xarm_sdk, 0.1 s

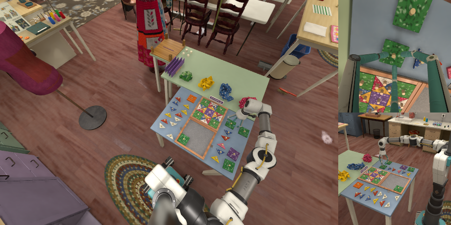R 749 -80 42, -1 0 -100, -100 4 1, 38, tips 0 -25 199, 22 13 199, -22 12 199. Base. Camera 91 38 1035, 33 32 -89, 68 -73 -1
arm.set_servo_cartesian([748.9, -80.3, 42.5, 179.3, 0.1, -92.3])
arm.set_gripper_position(183)
arm.move_thumb(0.0, -25.0, 199.2)
arm.move_index(22.0, 12.5, 199.2)
arm.move_middle(-21.9, 12.4, 199.2)
base.move(0.0, 0.0, 0.0)

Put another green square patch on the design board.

arm.set_servo_cartesian([750.1, -81.1, 40.3, 179.7, -0.1, -92.4])
arm.move_index(22.1, 12.6, 199.1)
arm.move_middle(-22.1, 12.4, 199.1)
